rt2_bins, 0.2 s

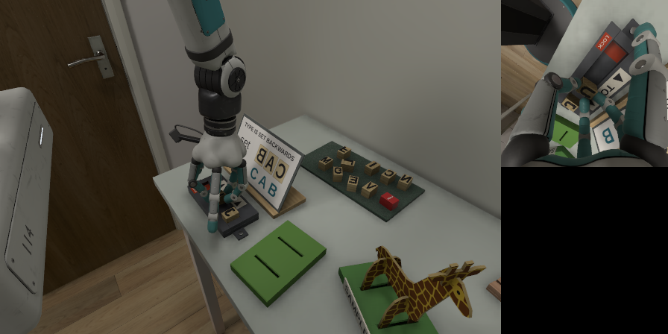R 392 195 47, -17 -5 -98, 97 -18 -16, 26, tips 0 -22 146, 100 -32 139, 13 19 146, -11 15 145, -100 -33 139. Base. Camera 267 -270 482, 31 73 -61, 89 -45 -7

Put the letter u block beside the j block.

0 129 128 126 128 119 130 236 128 128 128 128 128 128 128 128 128 128 128 128 128 128 128 128 128 128
